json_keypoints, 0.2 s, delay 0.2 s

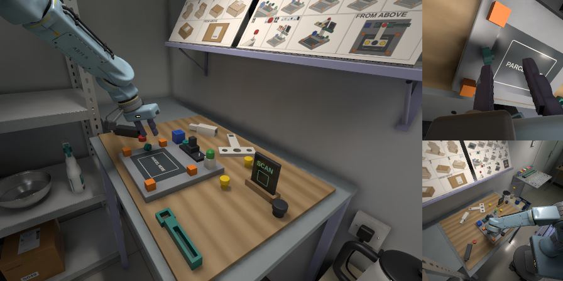R 599 -14 102, 16 -28 -95, -5 -96 27, 34. Camera 43 -358 392, 87 19 -44, 24 -97 5
{"arm": {"points": [579.3, 19.3, 215.2, 600.4, 11.9, 94.2, 597.7, -40.0, 109.0]}}

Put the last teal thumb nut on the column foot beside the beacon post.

{"arm": {"points": [589.6, 58.9, 203.1, 584.1, 17.1, 87.6, 607.6, -23.8, 113.9]}}
